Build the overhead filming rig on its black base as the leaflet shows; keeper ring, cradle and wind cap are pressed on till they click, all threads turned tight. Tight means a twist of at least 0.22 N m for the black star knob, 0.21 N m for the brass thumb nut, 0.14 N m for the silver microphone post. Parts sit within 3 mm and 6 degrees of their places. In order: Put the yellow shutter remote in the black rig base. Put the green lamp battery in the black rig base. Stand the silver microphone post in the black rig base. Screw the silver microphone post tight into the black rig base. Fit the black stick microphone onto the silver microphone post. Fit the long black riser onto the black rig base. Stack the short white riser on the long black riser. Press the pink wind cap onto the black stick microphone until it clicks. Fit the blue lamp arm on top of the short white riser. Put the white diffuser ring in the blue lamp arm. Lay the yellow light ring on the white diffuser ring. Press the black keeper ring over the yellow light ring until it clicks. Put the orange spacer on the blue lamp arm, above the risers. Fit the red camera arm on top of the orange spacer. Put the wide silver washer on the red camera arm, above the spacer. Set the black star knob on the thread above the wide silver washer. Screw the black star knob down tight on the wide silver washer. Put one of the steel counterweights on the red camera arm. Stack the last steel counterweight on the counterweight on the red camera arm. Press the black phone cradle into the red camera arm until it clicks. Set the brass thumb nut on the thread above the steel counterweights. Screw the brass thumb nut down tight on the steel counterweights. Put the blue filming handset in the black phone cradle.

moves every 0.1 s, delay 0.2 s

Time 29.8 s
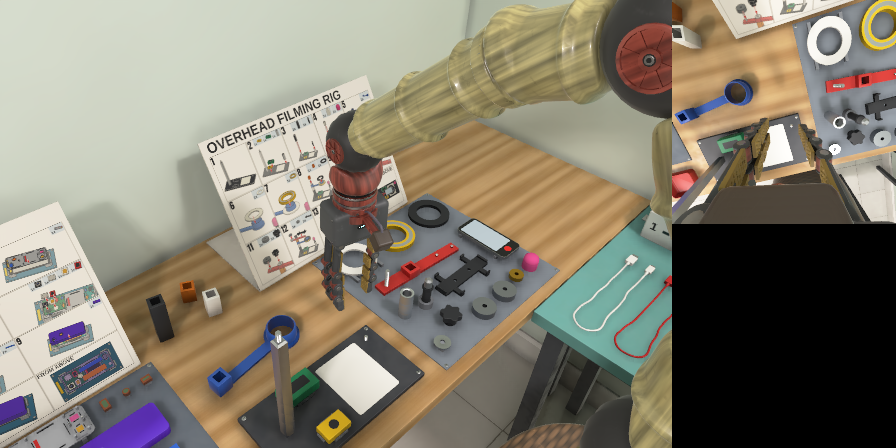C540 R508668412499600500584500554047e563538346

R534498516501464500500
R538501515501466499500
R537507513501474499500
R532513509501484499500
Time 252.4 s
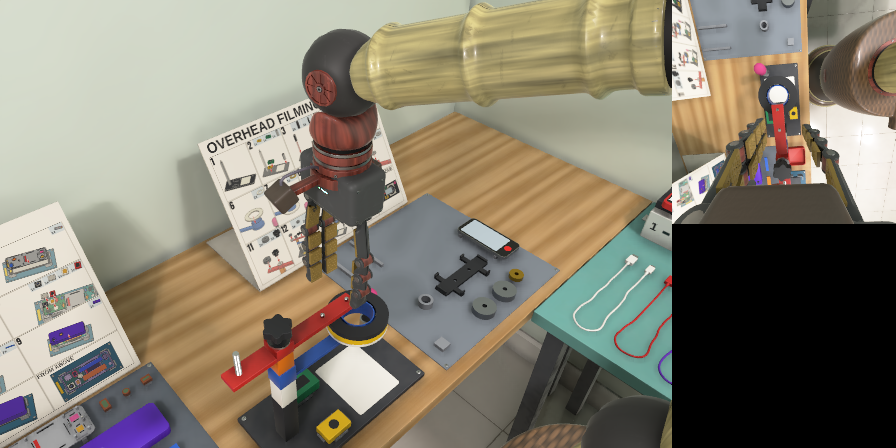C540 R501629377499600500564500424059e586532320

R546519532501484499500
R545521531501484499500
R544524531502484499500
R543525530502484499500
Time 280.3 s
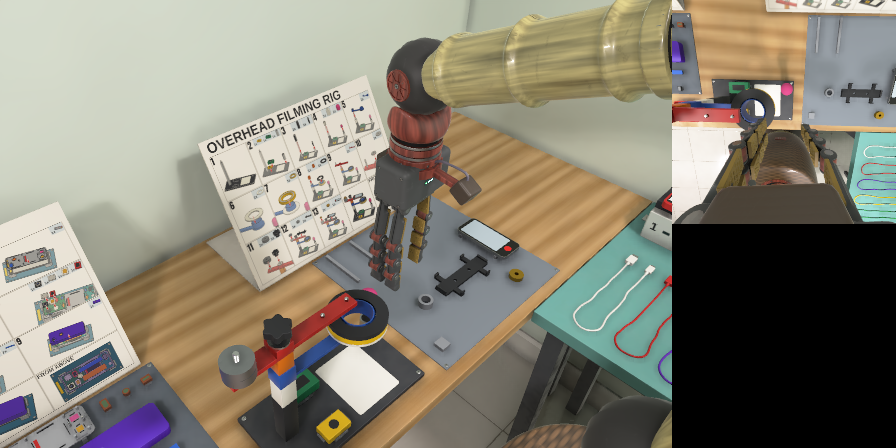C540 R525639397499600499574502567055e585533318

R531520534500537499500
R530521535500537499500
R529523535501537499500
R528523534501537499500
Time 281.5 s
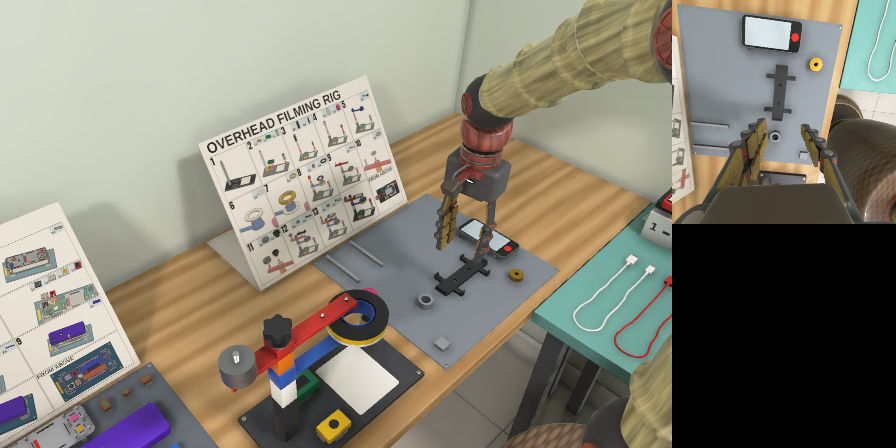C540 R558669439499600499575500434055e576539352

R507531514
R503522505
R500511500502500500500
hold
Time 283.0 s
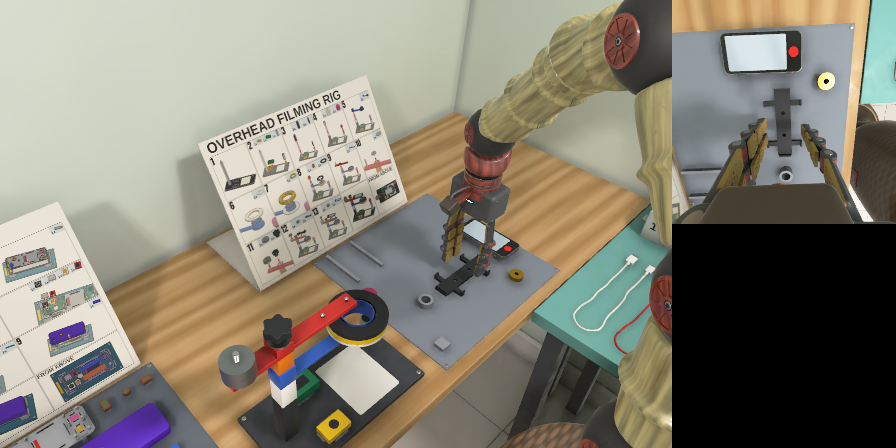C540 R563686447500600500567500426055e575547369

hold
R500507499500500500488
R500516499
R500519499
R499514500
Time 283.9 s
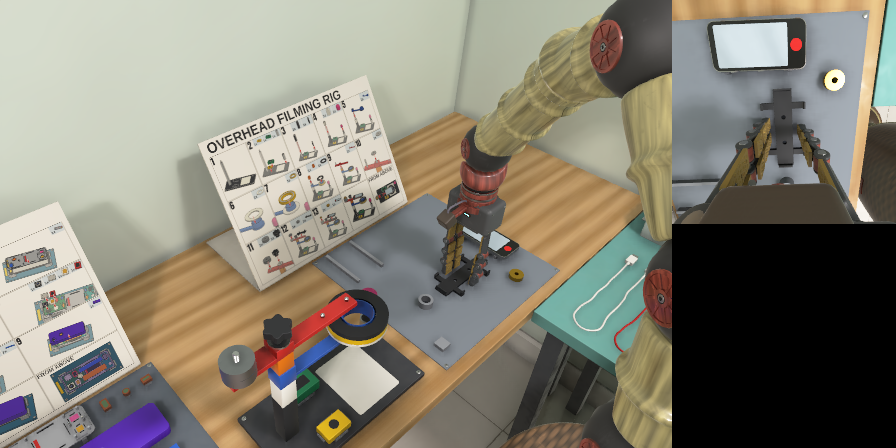C540 R563694447500600500567500426043e574550374

hold
hold
hold
R500498498500499500475
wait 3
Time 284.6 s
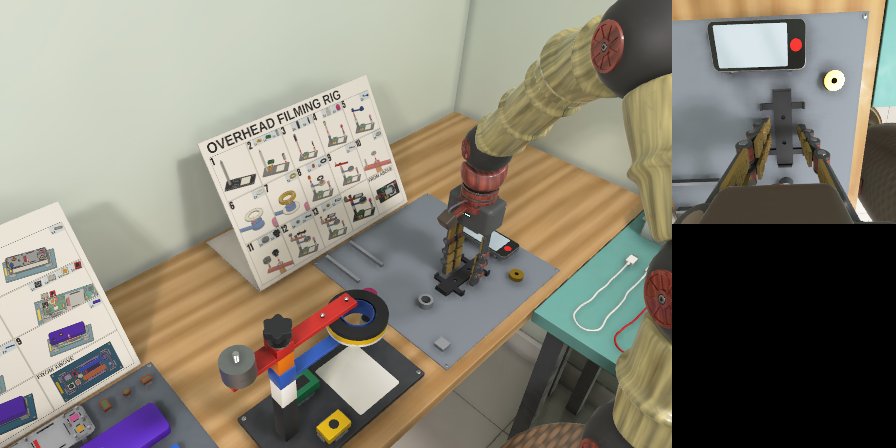C540 R563693447500600500568500426043e574550373

hold
hold
hold
hold
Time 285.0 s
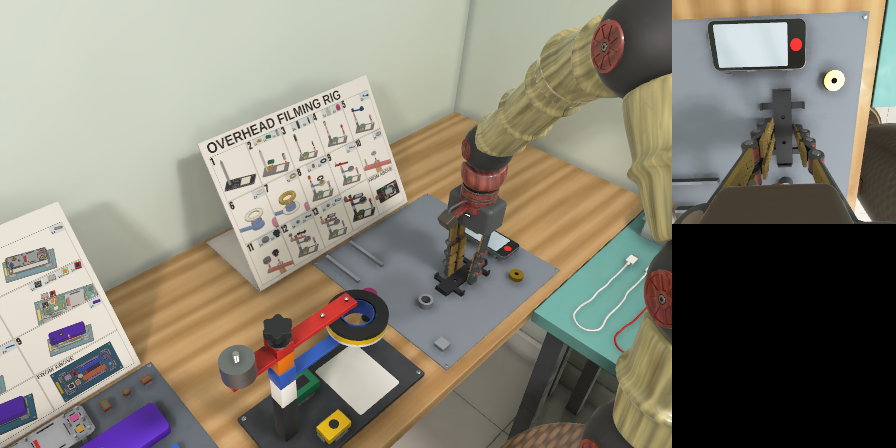C540 R563693447500600500568500427029e574550373

hold
hold
hold
hold
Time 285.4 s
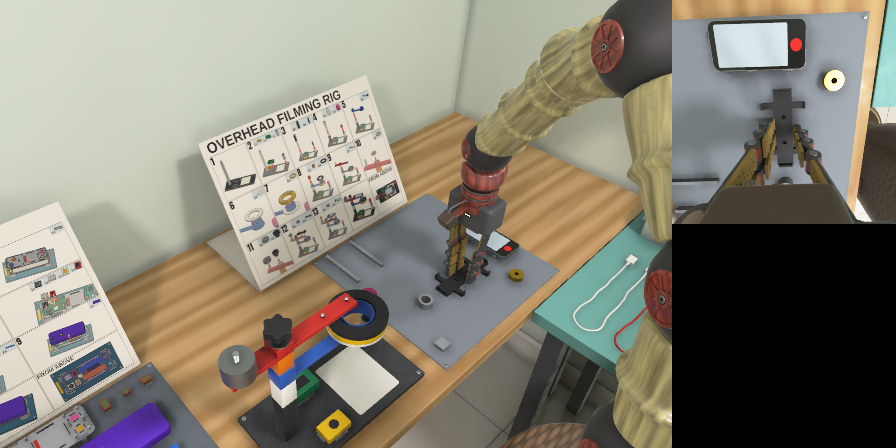C540 R563693447500600500568500427027e574550373

R499489498
R497478496
R491464490
R484457481
R476453474
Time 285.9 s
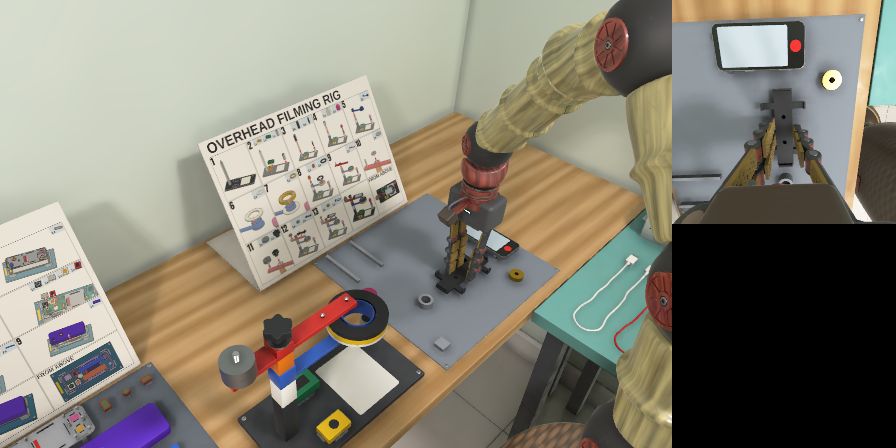C540 R563690447500600500568500427027e575548371

R472455469
R469457466
R468459464
R467459463
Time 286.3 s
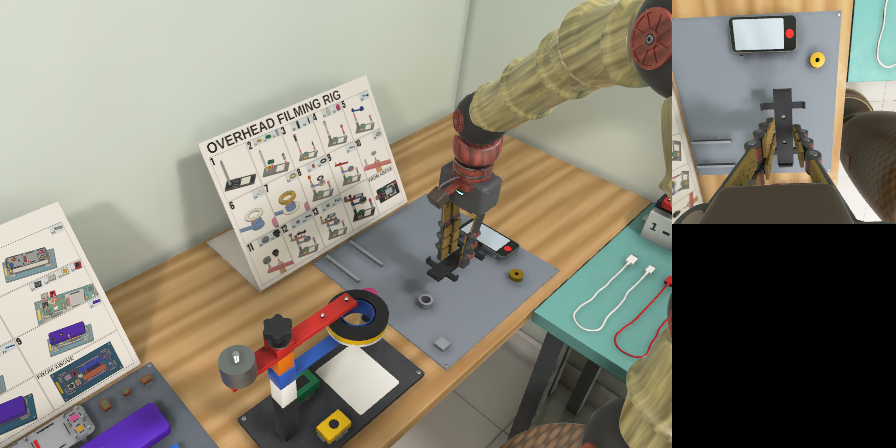C540 R554673438500600501568500427027e574541355

R467460463
R466462463
R465463462
R465465461
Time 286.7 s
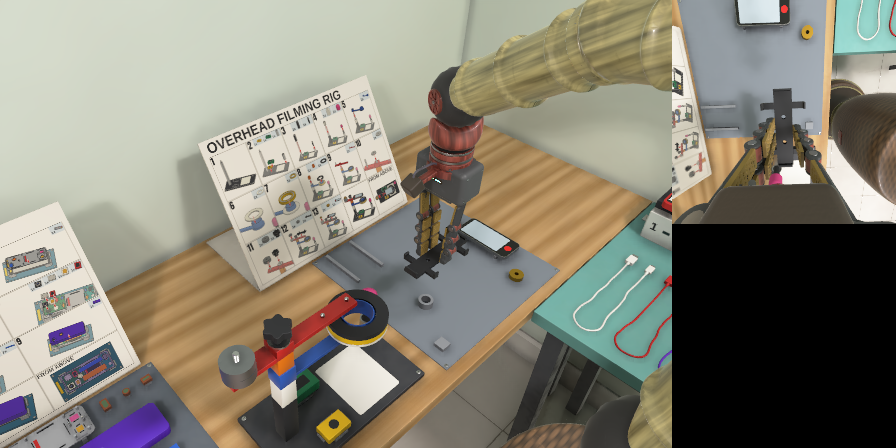C540 R541657424501600501568500427027e575535339

R465466461
R465467461
R464467461
R463470459
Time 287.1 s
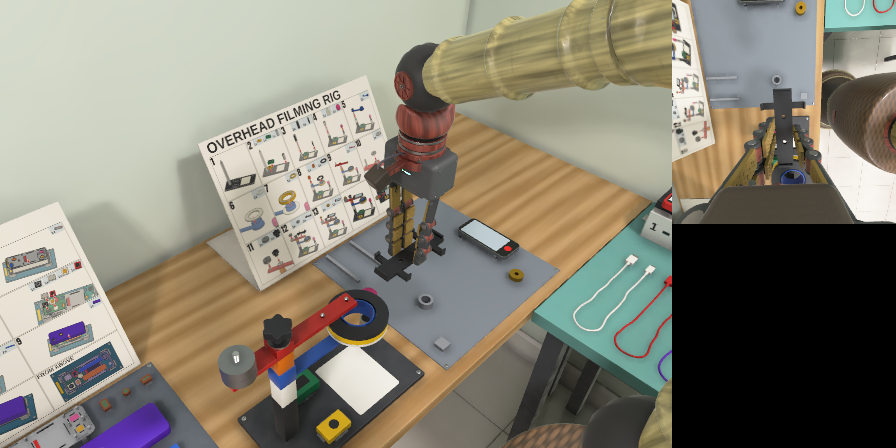C540 R527644409501600501568500426027e579533327

R463473459
R463480458
R464488460
R471503469
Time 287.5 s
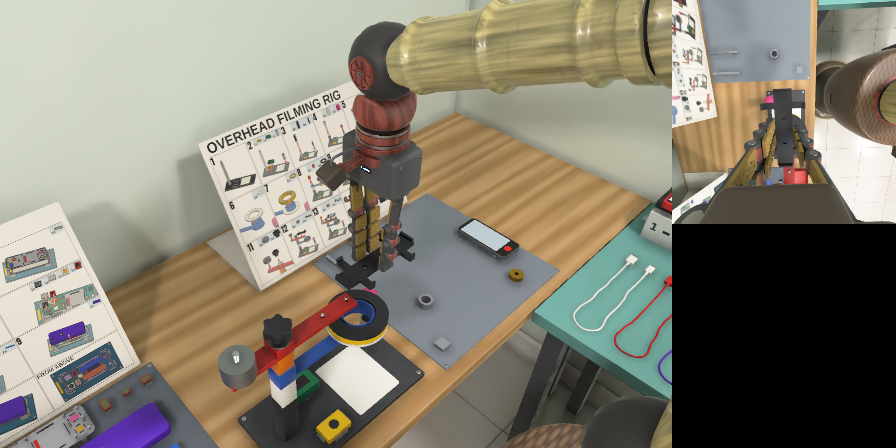C540 R512632393501600501568500426027e583532321

R481517479
R492523490
R498519497
R501511500
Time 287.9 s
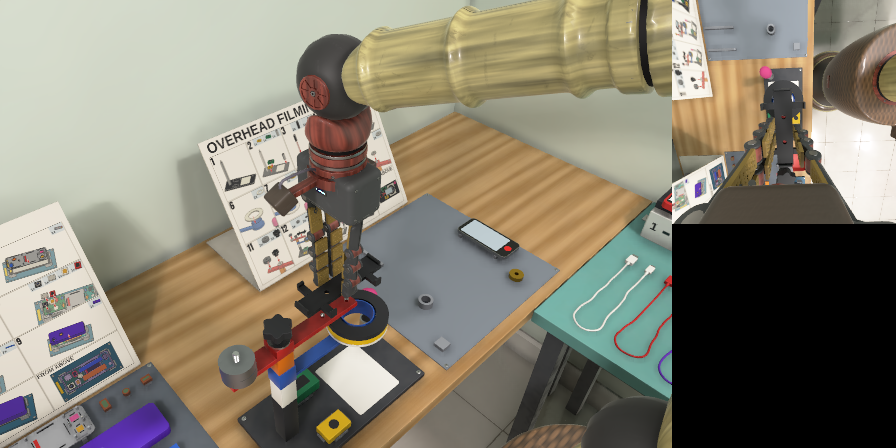C540 R500632380501600501568500427027e582532322

hold
hold
hold
hold
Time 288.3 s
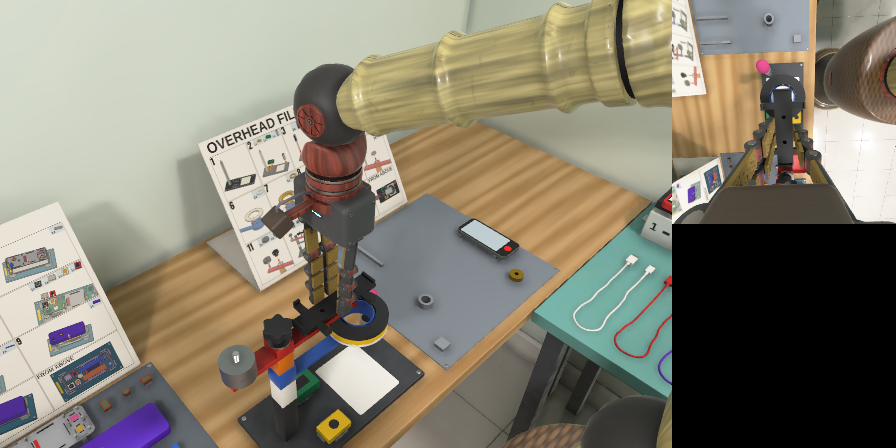C540 R500638379500600500568500426027e581533323

hold
R502498501
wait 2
R502499500
hold
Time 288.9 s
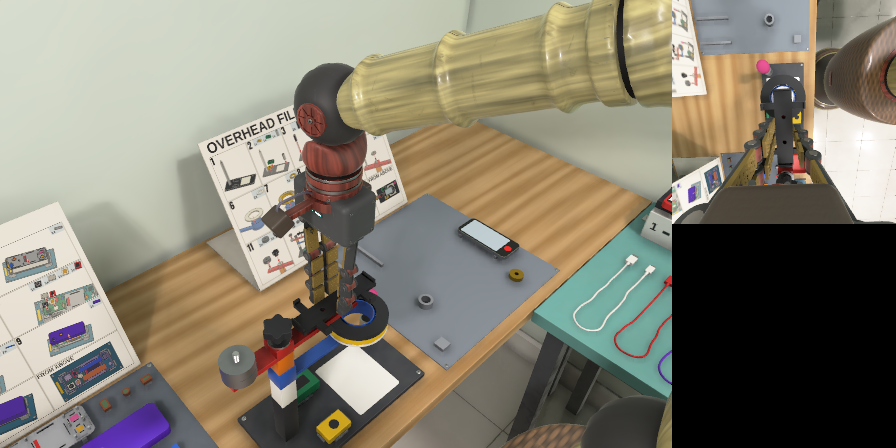C540 R500638379500600500568500426027e581533323

hold
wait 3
R501502500500501500500
R501505500
R501507500
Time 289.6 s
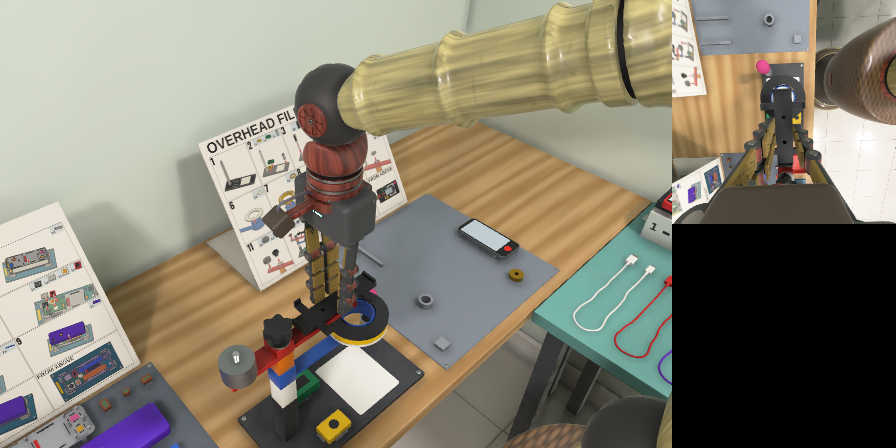C540 R500638379500600500568500426027e581533323

R501505500
R502504500
R502506500
R502507500
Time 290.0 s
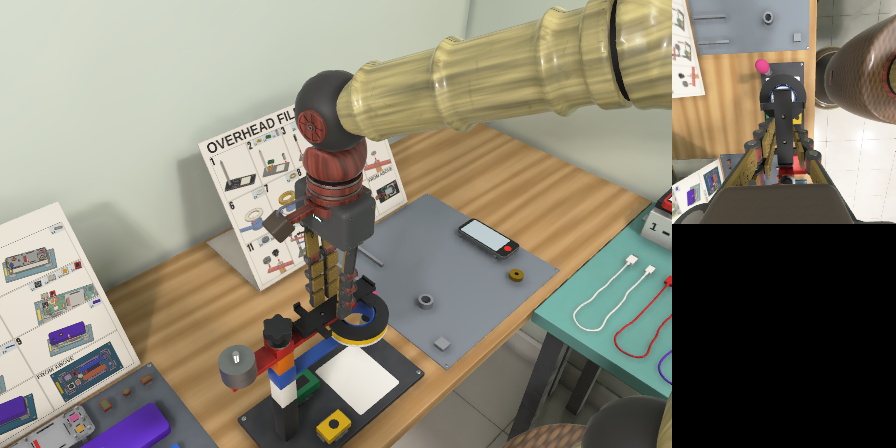C540 R500640379500600500567500426027e580533324

R502509500
hold
hold
R502504500
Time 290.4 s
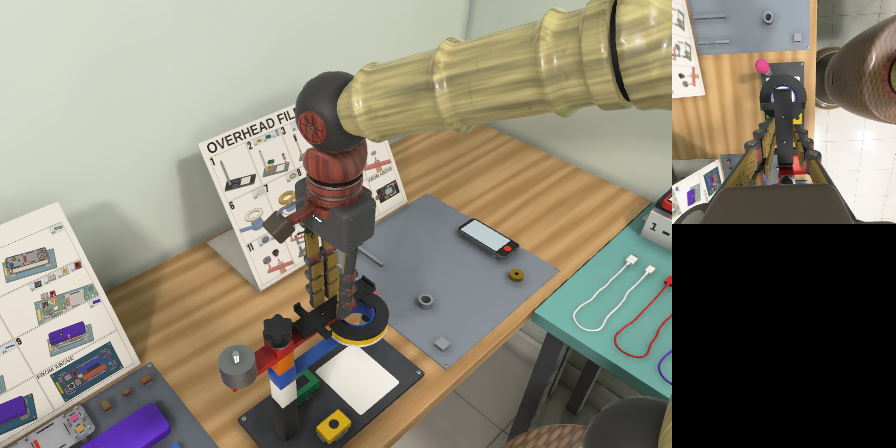C540 R500640380500600500567500426027e580533324

R502500500
R502498500
R502496500
hold
hold
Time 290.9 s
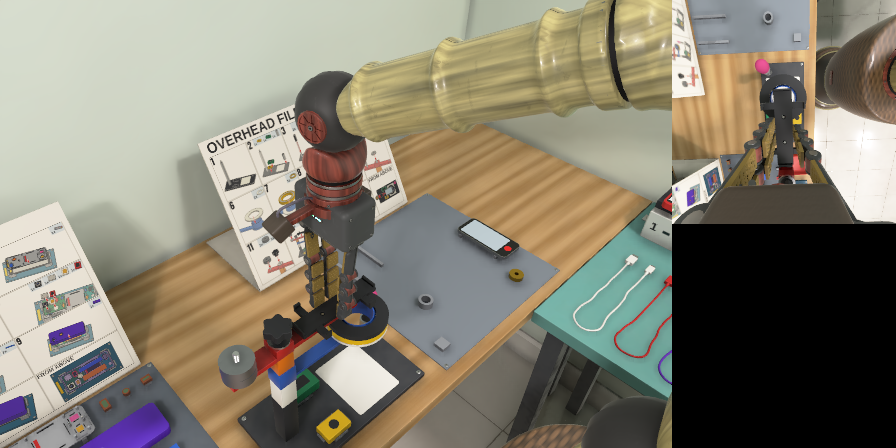C540 R500640380500600500567500426027e580533324

R502497500500500500512
R502498500
hold
R502499500
R501499500
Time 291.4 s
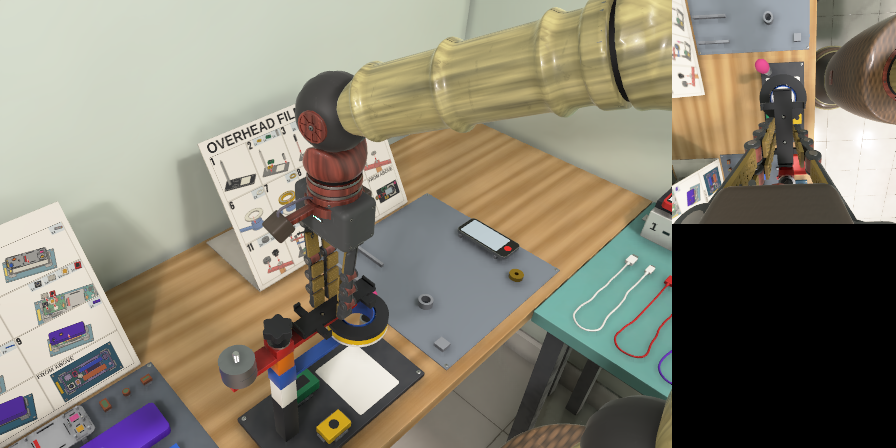C540 R500640380500600500567500426027e580533324

hold
hold
hold
hold
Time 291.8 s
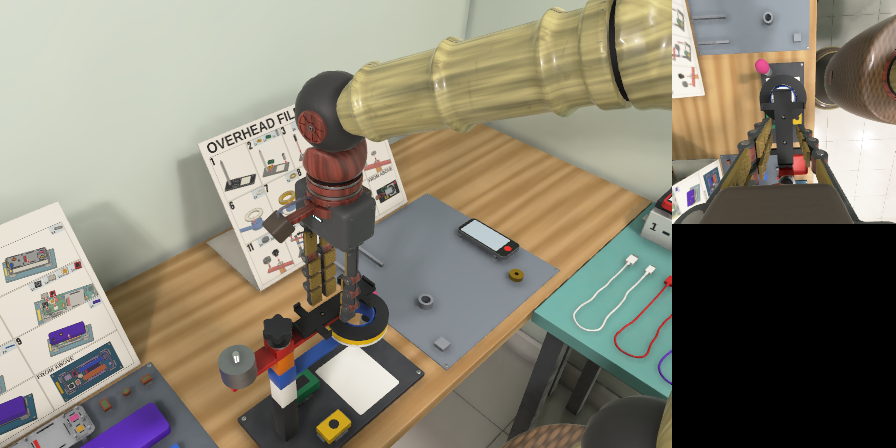C540 R500640380500600500567500426039e580533324

R503488500500500500504
R505477502
R513471509501499501500
R525476517500498500500
R538488526500497500500
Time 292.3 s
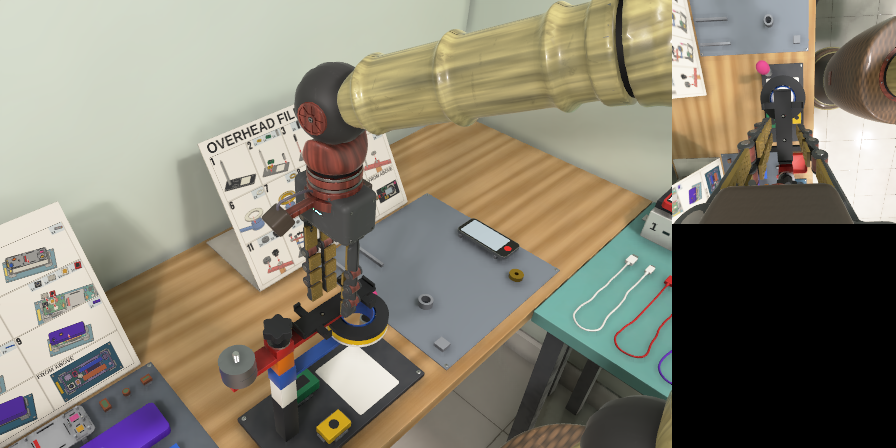C540 R500636380500600500567500426039e582532323

R544499533500495500500
R548509535500493500500
R548513535501492499500
R548517535501491499500
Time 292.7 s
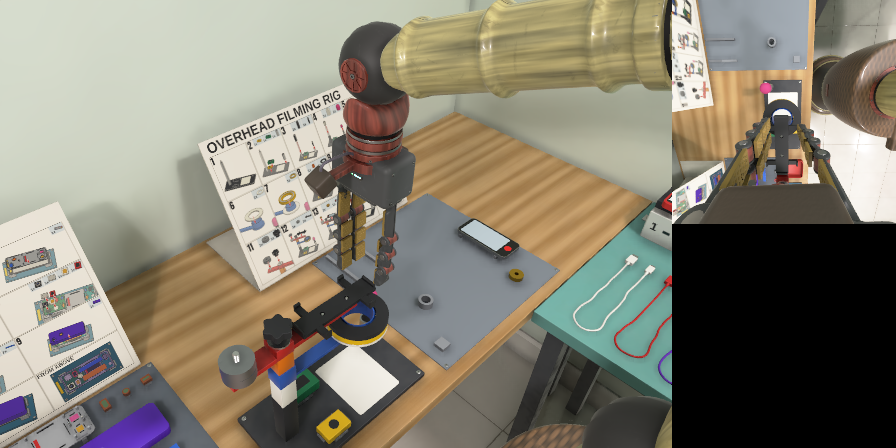C540 R510631387499600500569500428043e586532319

R548519534501491499500
R548521534501491499500
R547522534501491498500
R546523533501491499500
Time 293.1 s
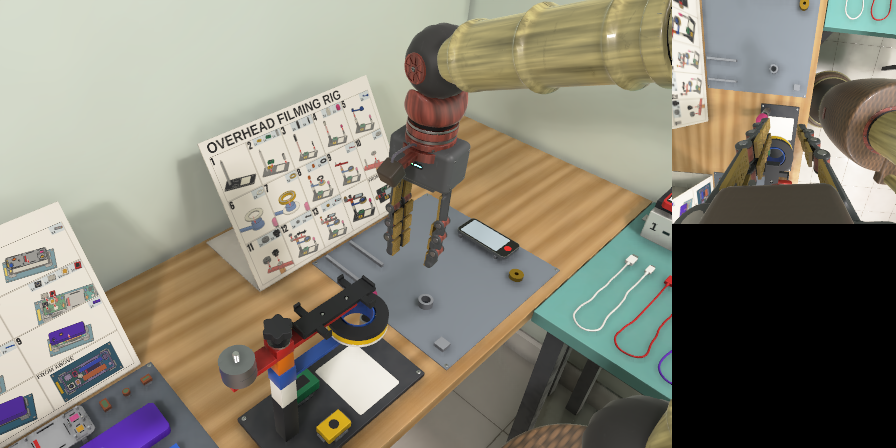C540 R529636401499600499577501436043e584533319

R545525533501491499500
R545526533502491499500
R545526533502491498500
R545527531501491499500
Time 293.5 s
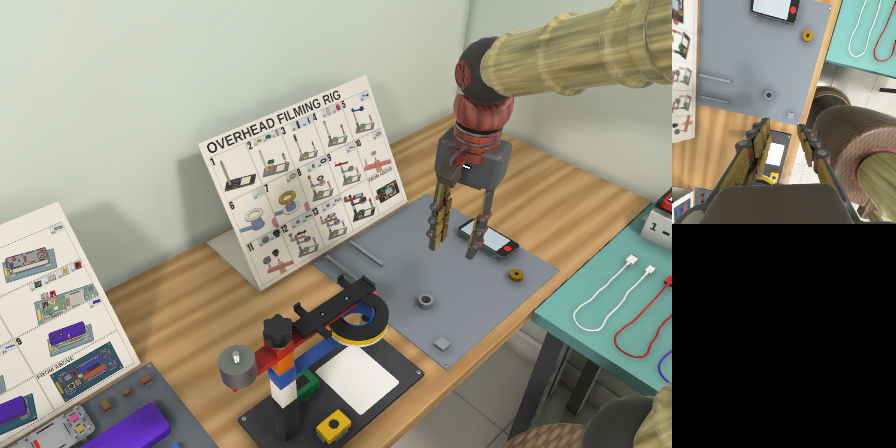C540 R549647416498600499585501448043e581533327

R544529531501491499500
R543530531501491499500
R542532530501492498500
R540533530501493499500
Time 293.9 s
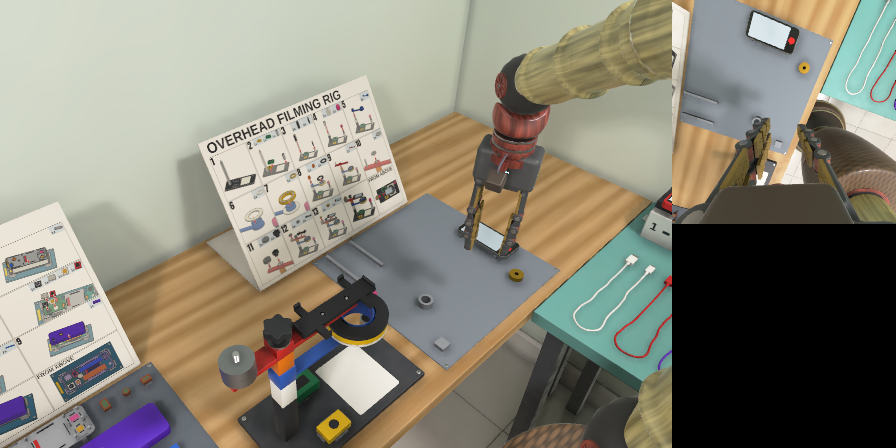C540 R567658429498600499591501459043e580535340

R538536528502494499500
R532538523
R524538516
R513532509501499499500
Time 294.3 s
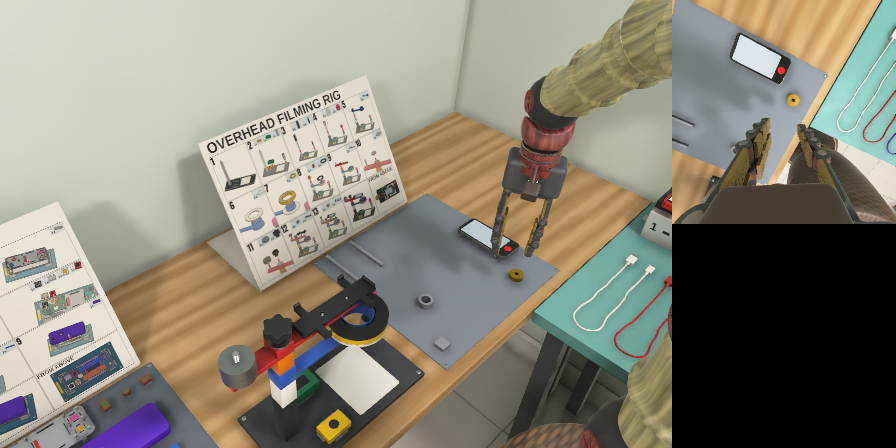C540 R583671441499600499595501468043e583540357

R505523502
R500511499
hold
R500499499
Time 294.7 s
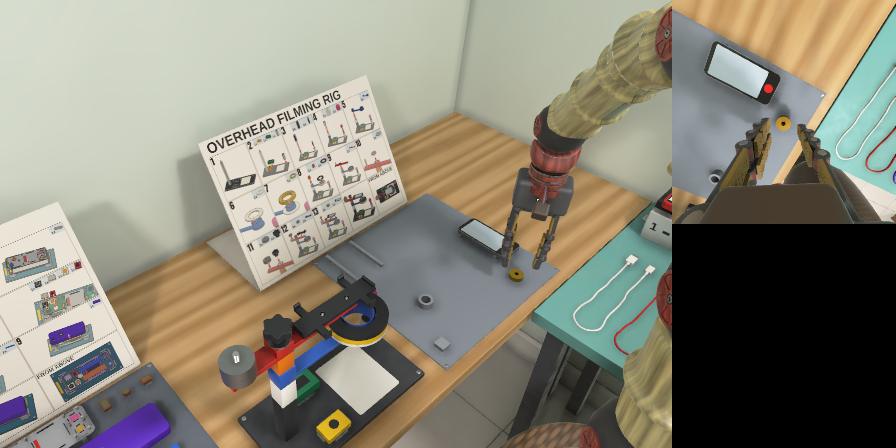C540 R590684446499600499595501469043e585546367

hold
hold
hold
hold
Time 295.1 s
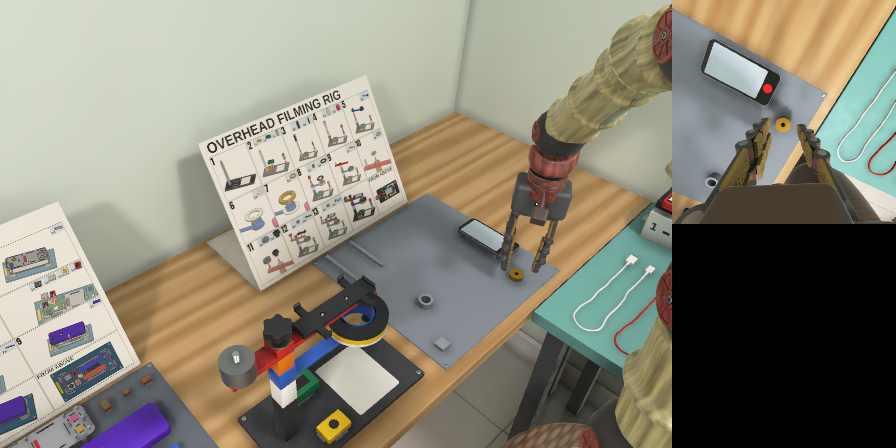C540 R590686446499600500595501470043e585546368

hold
hold
R499498498
R498498498
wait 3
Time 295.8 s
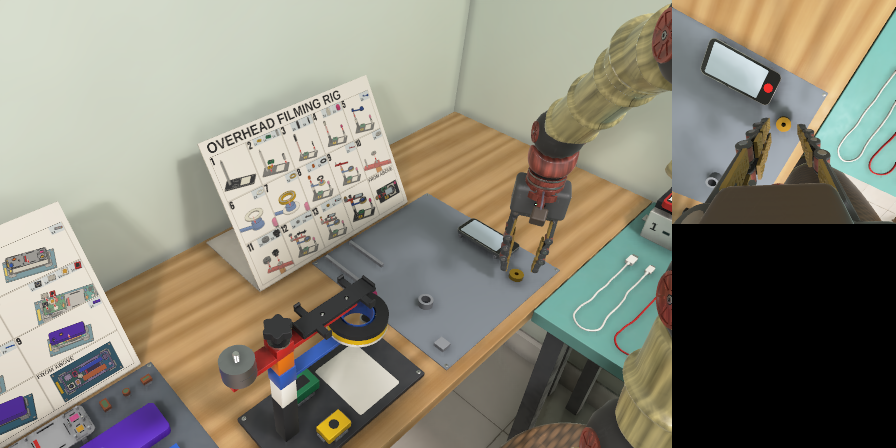C540 R589686446499600500595501470043e585546367

R500507499
R499515499500500499500
R499519499
R499514500
R500507499
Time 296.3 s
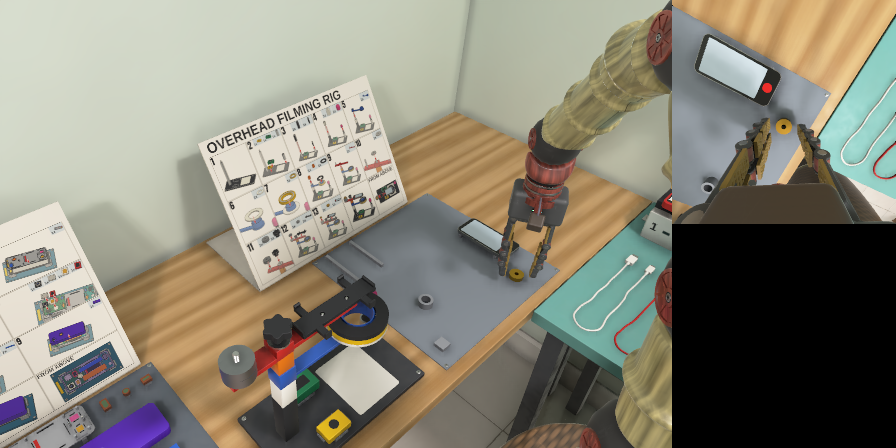C540 R589690446500600500595500470043e585547369

hold
R500498498
hold
hold
